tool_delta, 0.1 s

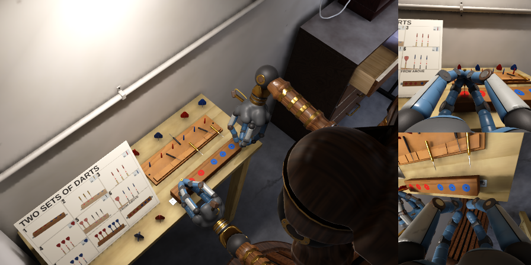R 209 1322 824, -20 92 -33, 98 15 -15, 22, tips 0 -21 179, 20 0 179, 0 20 179, -20 0 179. L -8 1330 634, -66 -7 75, 56 -71 42, 2, tips 0 11 178, 11 0 179, 1 -10 179, -11 1 179. Base. Camera 1431, 3 84 54, 100 -3 0

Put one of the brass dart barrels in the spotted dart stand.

R500500500500500500499t500500500i500500500m500500500r500500500 L497497500500500500498t500492495i486500491m499513492r513499492 B500500500
